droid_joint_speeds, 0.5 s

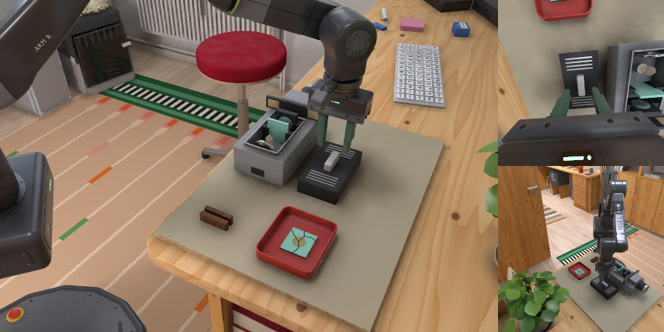R joints 0 62 49 0 68 -43, 740 -72 106, 0 0 -100, -68 73 0, 42. Torso joints 456. Base. Camera 366 -717 642, 22 74 -63, 95 -30 -2

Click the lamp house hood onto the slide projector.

[0.00, 0.03, 0.00, 0.00, -0.03, 0.00, 0.62, 0.000, 0.000, 0.000, 0.000]
